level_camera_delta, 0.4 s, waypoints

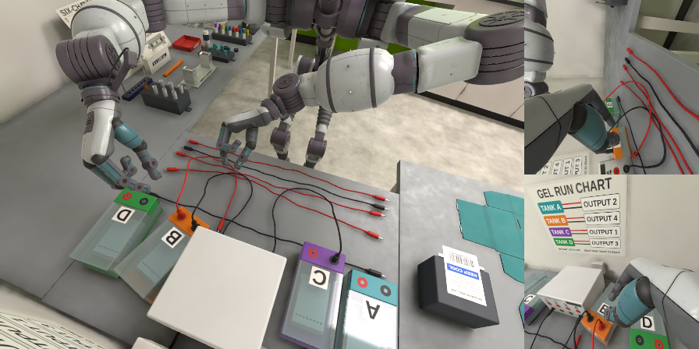R -223 421 311, 54 82 -19, -34 0 -94, 5, tips 21 40 153, 24 76 155, 9 54 92. L -63 533 467, -22 57 -79, 97 7 -22, 5, tips 21 -40 154, 24 -77 155, 9 -54 93. Base. Camera 632, 3 78 62, 100 -4 0

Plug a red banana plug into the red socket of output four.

R500500499500500500499t500500500i500499500m500500500 L488470419500499499501t499500499i499500500m500500500 B500500500
